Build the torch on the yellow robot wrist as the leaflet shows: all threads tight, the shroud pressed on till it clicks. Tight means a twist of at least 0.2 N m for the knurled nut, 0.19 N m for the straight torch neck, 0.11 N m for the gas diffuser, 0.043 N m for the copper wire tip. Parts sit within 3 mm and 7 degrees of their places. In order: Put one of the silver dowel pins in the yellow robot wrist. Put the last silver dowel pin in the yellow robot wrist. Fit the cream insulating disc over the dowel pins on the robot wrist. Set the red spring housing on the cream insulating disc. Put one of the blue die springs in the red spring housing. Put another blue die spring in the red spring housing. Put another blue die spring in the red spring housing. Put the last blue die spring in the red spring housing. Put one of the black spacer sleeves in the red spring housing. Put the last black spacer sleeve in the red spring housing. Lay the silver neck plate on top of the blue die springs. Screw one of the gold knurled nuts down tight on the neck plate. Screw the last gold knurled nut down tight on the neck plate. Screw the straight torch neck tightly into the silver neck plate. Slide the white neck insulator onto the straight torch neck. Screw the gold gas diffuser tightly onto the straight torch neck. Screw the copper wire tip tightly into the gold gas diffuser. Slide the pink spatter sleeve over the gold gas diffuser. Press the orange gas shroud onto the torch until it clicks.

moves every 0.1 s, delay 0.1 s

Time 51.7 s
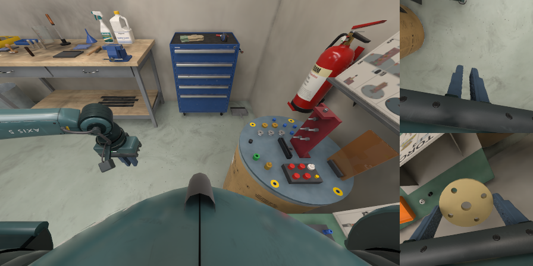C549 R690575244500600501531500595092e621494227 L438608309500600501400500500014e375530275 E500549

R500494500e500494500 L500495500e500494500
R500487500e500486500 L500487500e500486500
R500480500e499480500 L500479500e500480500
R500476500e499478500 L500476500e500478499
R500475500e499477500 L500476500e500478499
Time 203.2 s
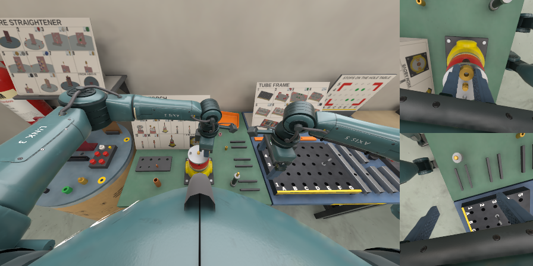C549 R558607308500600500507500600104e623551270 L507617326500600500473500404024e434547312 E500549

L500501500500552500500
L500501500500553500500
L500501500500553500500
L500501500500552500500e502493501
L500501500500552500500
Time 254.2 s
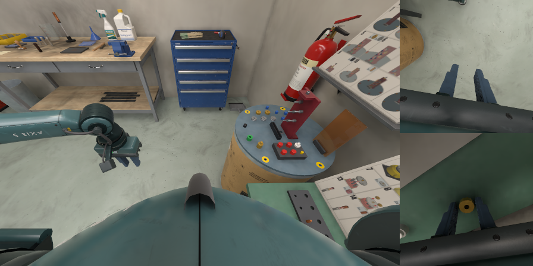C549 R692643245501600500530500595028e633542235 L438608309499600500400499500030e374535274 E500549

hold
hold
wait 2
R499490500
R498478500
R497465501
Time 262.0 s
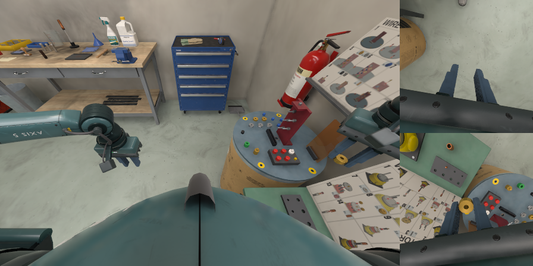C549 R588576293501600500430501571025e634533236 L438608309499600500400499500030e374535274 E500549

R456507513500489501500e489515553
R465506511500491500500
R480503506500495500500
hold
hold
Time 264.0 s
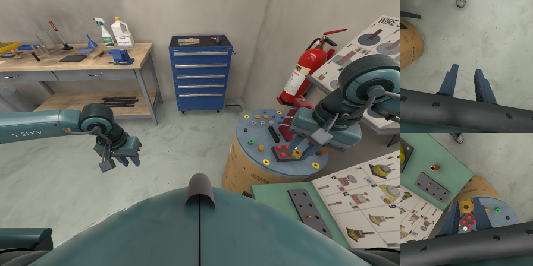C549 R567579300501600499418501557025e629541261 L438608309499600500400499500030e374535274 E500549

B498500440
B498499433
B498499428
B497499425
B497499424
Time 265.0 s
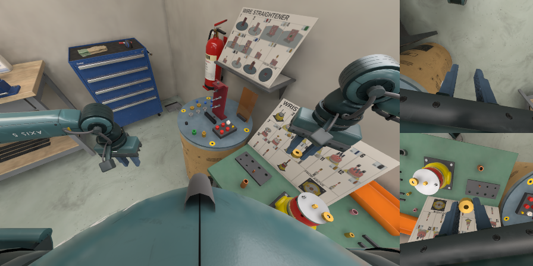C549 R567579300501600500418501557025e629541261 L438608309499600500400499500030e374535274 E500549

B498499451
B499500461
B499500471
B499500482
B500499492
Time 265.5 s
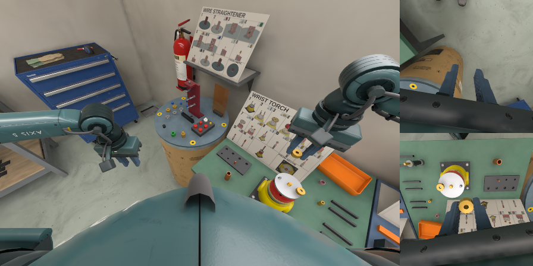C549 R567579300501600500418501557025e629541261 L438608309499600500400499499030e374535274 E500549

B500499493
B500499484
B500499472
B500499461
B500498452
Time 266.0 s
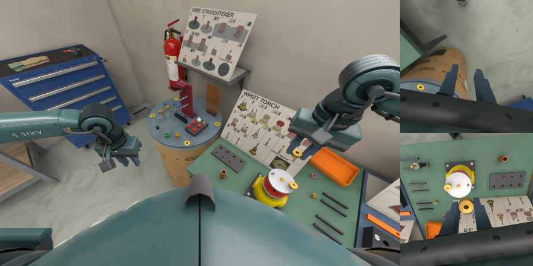C549 R567579300501600499418501557025e629541261 L438608309499600500400499500030e374535274 E500549

B501498443
B501497436
B500497430
B500497426
B500497424
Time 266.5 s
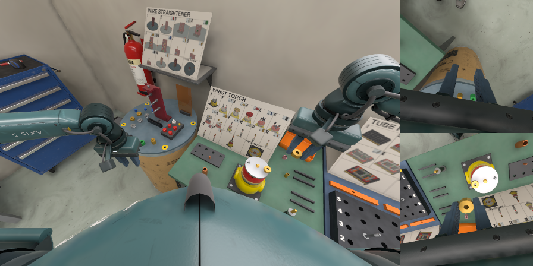C549 R567579300501600499418501557025e629541261 L438608309499600500400499500030e374535274 E500549

B501497424
B501497425
B500497428
B500497434
B500497440
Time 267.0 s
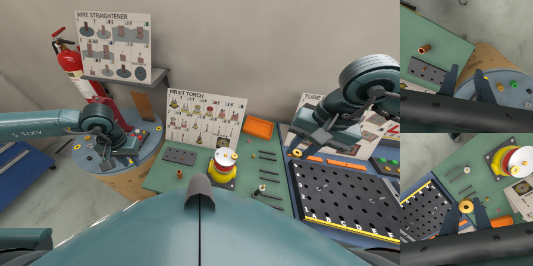C549 R567579300501600500418501557025e629541260 L438608309499600500400499500030e374535274 E500549

B500498448
B500498457
B501499467
B501499478
B500499490
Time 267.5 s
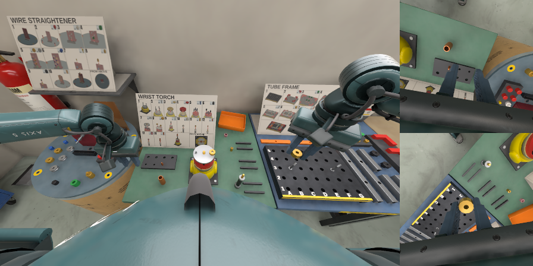C549 R567579300501600500418501557025e629541261 L438608309499600500400499499030e374535274 E500549

hold
hold
hold
hold
hold
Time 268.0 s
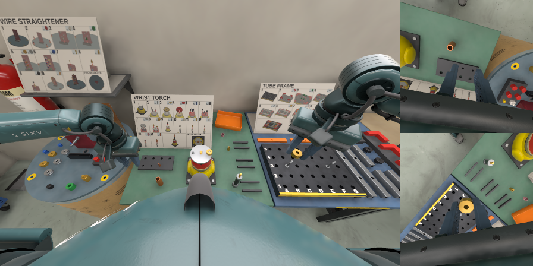C549 R567579300501600499418501557025e629541261 L438608309499600500400499500030e374535274 E500549

R485505505500492500500
R470511510500485500500
R465513512500482500500
R466513512500482500500
R466512511500482501500
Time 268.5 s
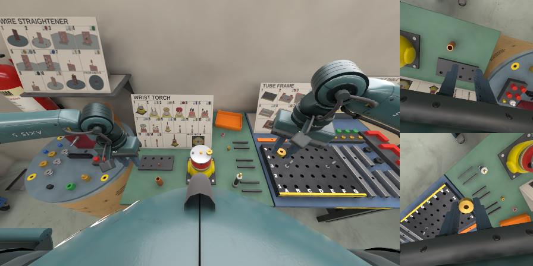C549 R557583303501600499409501541025e623545273 L438608309499600500400499499030e374535274 E500549

R466512511500482501500
R466513512500482500500e474505529
R466513512500482500500e475498527
R466512512501482501500e474499524
R466512512501482501500e472504522
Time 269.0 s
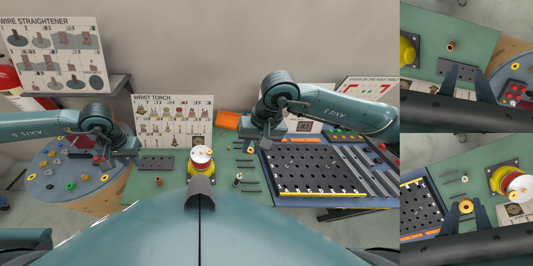C549 R538590310501600499400501507025e608549290 L438608309499600500400499500030e374535274 E500549

R466513511500482500500
R466513511500483500500
R466512511500483501500
R466512512500482501500
R466513512500482500500
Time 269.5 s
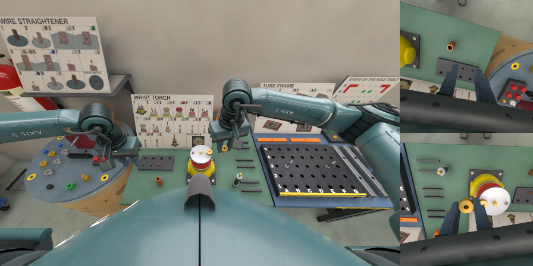C549 R519598316501600499404501473025e592552301 L438608309499600500400499500030e374535274 E500549

R465513511500482500500
R466512511501482501500
R467512512501482501500
R468512511500483501500
R471510510500486501500
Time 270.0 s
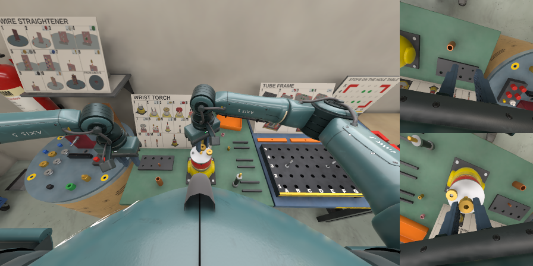C549 R500605323501600499419500441025e573554308 L438608309499600500400499500030e374535274 E500549

R483506506500492500500
R495501502501497500500
R500499500
hold
R500502500
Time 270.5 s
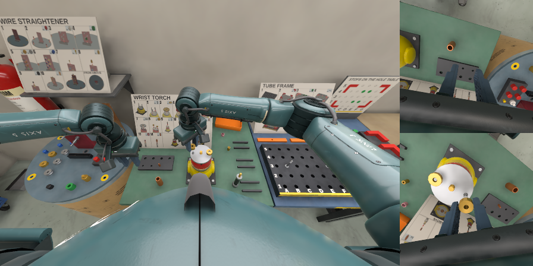C549 R492608326501600500428500430025e565554309 L438608309499600500400499500030e374535274 E500549

R501509500
R501515501501500501500
R501512501
R501507500
R500505500
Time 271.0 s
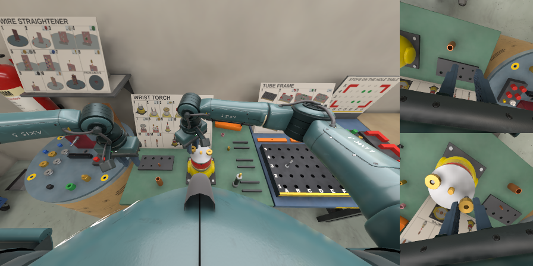C549 R492612326500600501428500431025e566556308 L438608309499600500400499500030e374535274 E500549

R500504500
R500504500
R500504500
R500504500
R500505500
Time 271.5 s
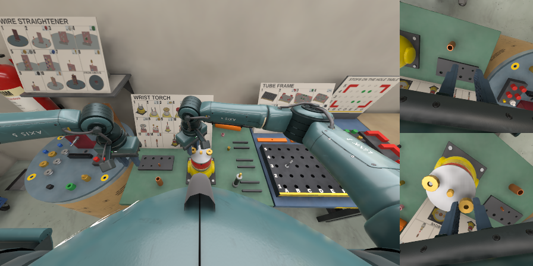C549 R492615326500600501428500431025e566557308 L438608309499600500400499499030e374535274 E500549

R500504500
R501503500
hold
hold
R500502500500523499500
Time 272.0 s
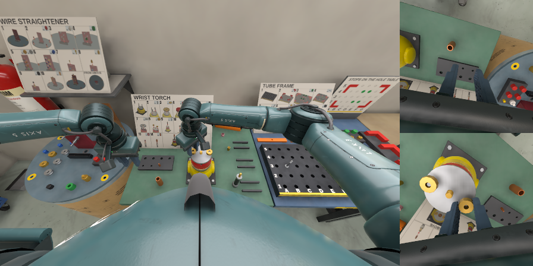C549 R492616326499600501428500431025e566558308 L438608309499600500400499500030e374535274 E500549

R500502500499546500500
R500502500499554500500e500514495
R500502500500555500500
R500502500500555501500
R500502500500554501500
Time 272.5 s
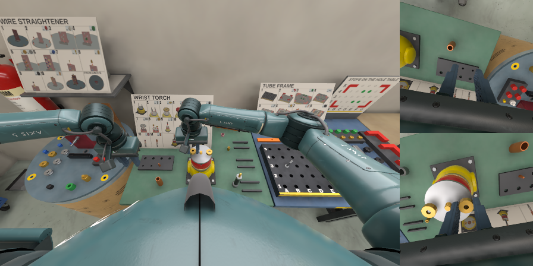C549 R492616326500600501400500509025e565562307 L438608309499600500400499500030e374535274 E500549

R500502500500555501500
R499502500500555501500
R499502500500555501500e497515494
R499502500500555501500
R499502500500555501500
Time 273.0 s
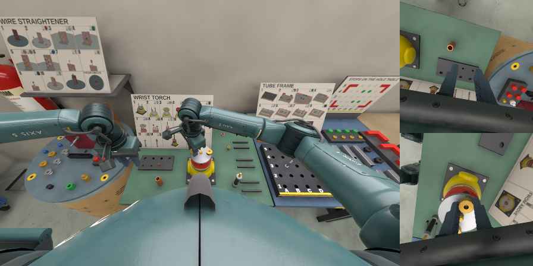C549 R493616326500600501457499590025e564568304 L438608309499600500400499500030e374535274 E500549

R499502501500555501500
R499502501500554501500
R499502501500555501500e498507496
R499502501500555501500
R499502501500555501500e500502499
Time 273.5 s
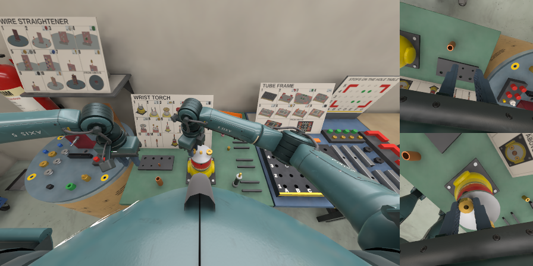C549 R493616326500600500556500583025e563574302 L438608309499600500400499500030e374535274 E500549

R499502502500555500500e501497502
R499502502500555500500e500499500
R500502502500555501500e501500499
R500502502501555501500e501501499
R500502502500555500500e500501500
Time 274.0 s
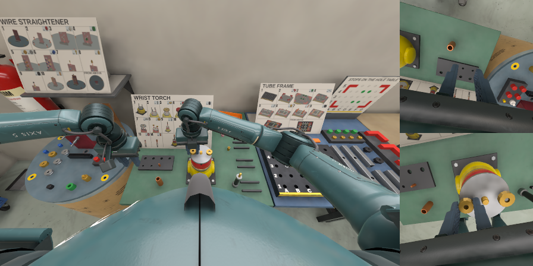C549 R492617326500600500600500494025e563574302 L438608309499600500400499500030e374535274 E500549

R500502502500555500500e499502499
R500502502500555500500e500500500
R500502502500555500500e500501499
R501502502500555500500
R501502502500552500500
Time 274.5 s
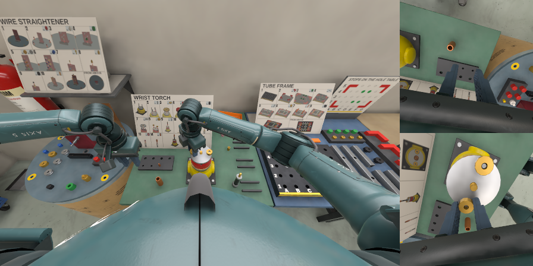C549 R492617326500600500546500411025e562575301 L438608309499600500400499500030e374535274 E500549

R501502501500532500500
R501502501500511500500
hold
R501502501500501500500
R501503501500501500510
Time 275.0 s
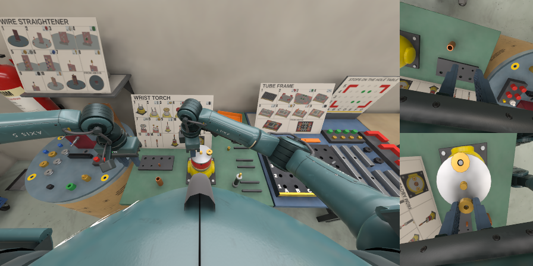C549 R492617326500600500509500400025e561578299 L438608309499600500400499500030e374535274 E500549

R501503501500501500505
hold
R500499500
hold
R500498500500499500500
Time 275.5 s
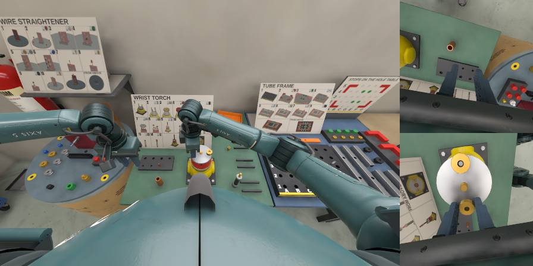C549 R492617326500600500508500400030e561578299 L438608309499600500400499500030e374535274 E500549

R500497499500495500500
R500498499500476500500
R500499500500456500500
R500500500500448500500
R500500500500447500500
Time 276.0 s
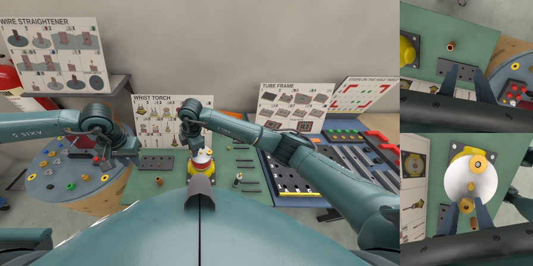C549 R492616326500600500552500415030e562575301 L438608309499600500400499500030e374535274 E500549

R500500500501446500500
R500500500501446500500
R500500500500446500500
R500500500500446500500
R500500500500446500500
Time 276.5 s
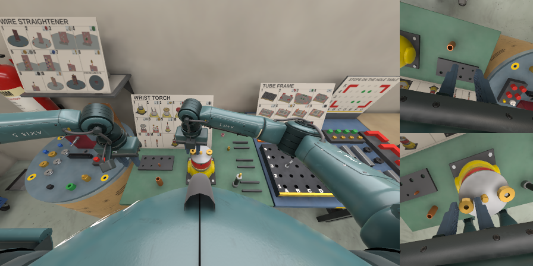C549 R492617326500600500600500501030e565568305 L438608309499600500400499500030e374535274 E500549

R500500500500446499500
R500500500500446500500
R499499500500446500500
R500500500501446500500
R500500500500446500500
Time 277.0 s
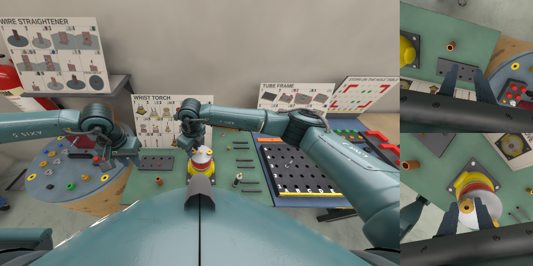C549 R492616326500600501550499587030e565561307 L438608309499600500400499500030e374535274 E500549

R500500500500446500500
R500500500500446500500
R500500500500446500500
R500499500500446500500
R500500500500446500500
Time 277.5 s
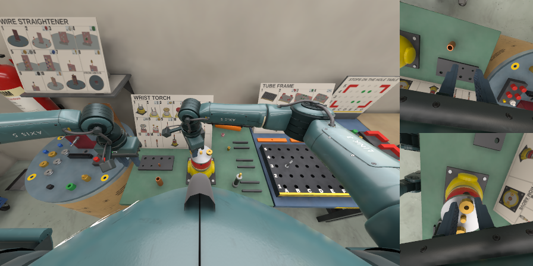C549 R492617326500600500451500587030e566556309 L438608309499600500400499500030e374535274 E500549

R500500500500446500500
R500500500500446500500
R500500500501446500500
R500500500501446500500
R500500500500446499500
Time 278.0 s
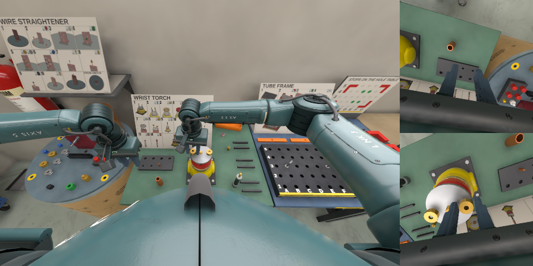C549 R492617326500600501400500502030e566552310 L438608309499600500400499500030e374535274 E500549

R500500500500446499500
R499500500500450500500
R500500500500469500500
hold
R500500500
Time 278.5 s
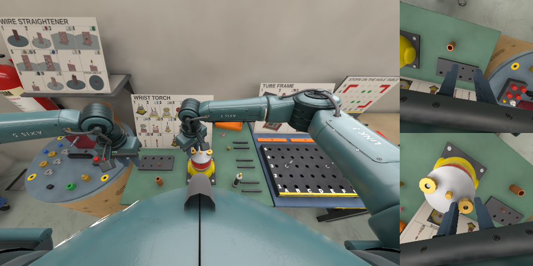C549 R492617326500600501428500430030e565549310 L438608309499600500400499500030e374535274 E500549

R500500500500500500470
hold
hold
hold
R499500499500504500500
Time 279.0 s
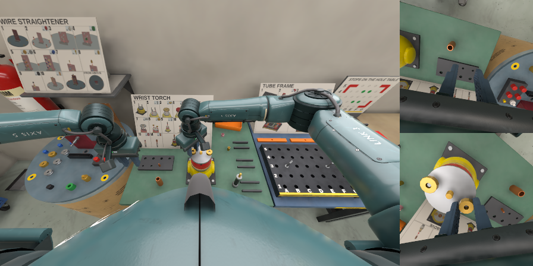C549 R492617326500600501429501430025e565549310 L438608309499600500400499500030e374535274 E500549

R499500499500522500500
R499500499500541500500
R500500499500550501500e502510498
R499500499500552501500
R499500499499552501500
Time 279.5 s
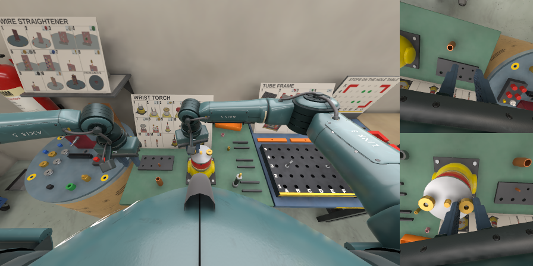C549 R493617326500600501401500485025e565551310 L438608309499600500400499500030e374535274 E500549

R499500499499552501500
R499500499499553501500
R499500499500552501500
R499500499500552501500
R499500500500552501500
